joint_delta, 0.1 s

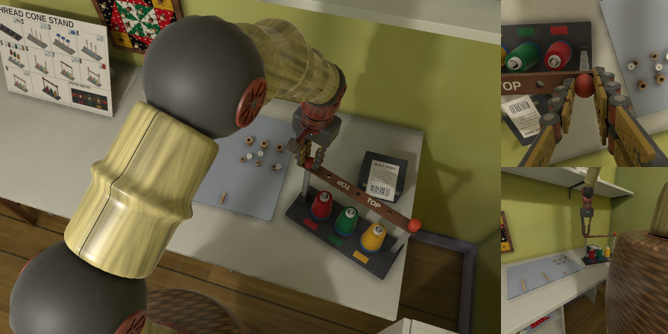R joints 40 15 41 86 1 38 3, 461 -364 1076, 2 -1 -100, 70 72 1, 21. Torso joints 412. Base. Camera -16 -197 1931, 49 -2 -87, -13 -99 -4

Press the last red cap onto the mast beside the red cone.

R500504499497502503499513 B500500500
